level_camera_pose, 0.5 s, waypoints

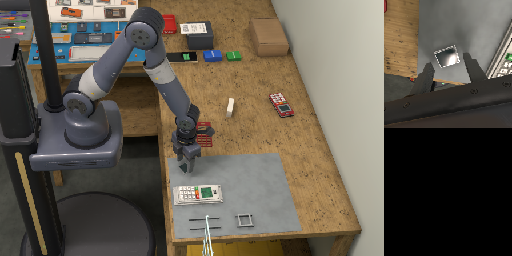R 34 1378 1242, 0 100 1, 56 1 -83, 55. Base. Camera 1410, 3 70 72, 100 -4 0
R509844561500600501556501417055 B500500500

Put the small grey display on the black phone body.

R509847561500600501559501419048
